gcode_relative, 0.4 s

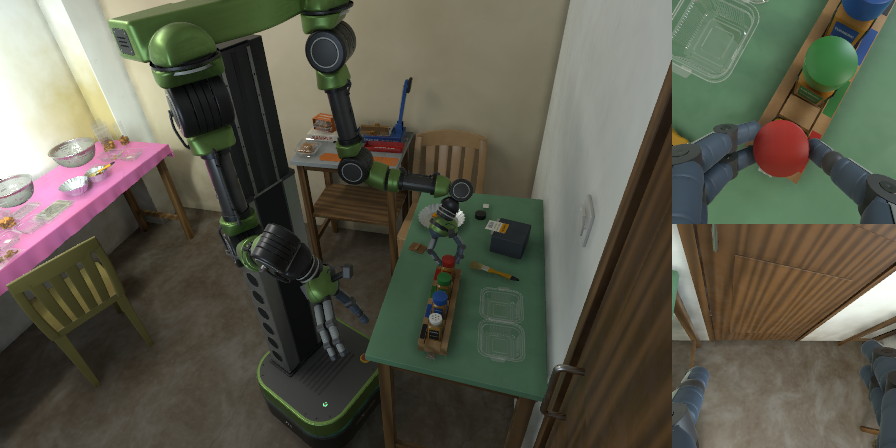R 525 -299 389, 69 -13 -72, 27 -87 41, 126, tips 0 -75 146, 12 74 147, -12 74 147. L 446 269 110, 31 -22 -93, -70 -71 -6, 36, tips 0 26 145, 12 -28 146, -12 -27 146. Base. Camera 919 -687 1091, -57 56 -61, 76 64 -11

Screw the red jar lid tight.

T2 G91 G1 X0.4 Y-0.6 Z0.1 A0.0 B0.1 C2.9 S38.6
T2 M100 (thumb) 0.0 10.7 2.3
T2 M100 (index) 0.0 -10.7 2.0
T2 M100 (middle) 0.0 -10.0 1.5
